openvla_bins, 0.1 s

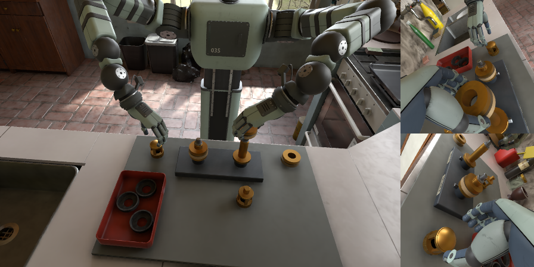R -138 7 741, -1 73 69, 86 35 -36, 52, tips 12 7 105, 18 72 105, 3 72 105, -11 72 102. L 127 -14 654, -11 52 84, 94 -23 27, 51, tips 12 -9 105, 18 -73 106, 3 -72 105, -10 -67 102. Base. Camera 610, 1 -73 -69

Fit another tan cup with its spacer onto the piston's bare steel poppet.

128 128 128 128 128 128 164 128 128 128 128 128 128 128 128 128 128 128 128 128 129 128 128 128 128 113 128 128 128 128 128 128 128 128 128 128 128 128 128 128 128
